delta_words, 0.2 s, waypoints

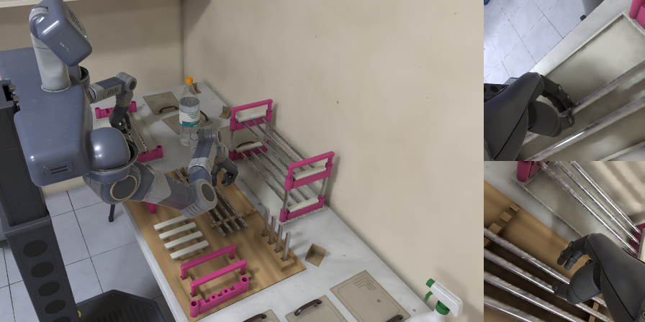R -20 1057 1243, -23 96 -14, 83 27 49, 27, tips 15 26 124, 24 68 125, 6 68 125, -10 40 66, -21 39 59. L -452 1078 1609, 36 91 19, 82 -41 40, 9, tips 15 -34 125, 24 -58 126, 6 -58 125, -10 -43 56, -22 -42 50. Base. Camera 1868, 4 61 79, 100 -6 0

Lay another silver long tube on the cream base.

R right 1 down 18 near 1 open 1t500501500i500500500m500500500r500500500l499500500 L down 6 near 1 close 9t500498500i500501500m500501500r500500500l500500500 B500500500
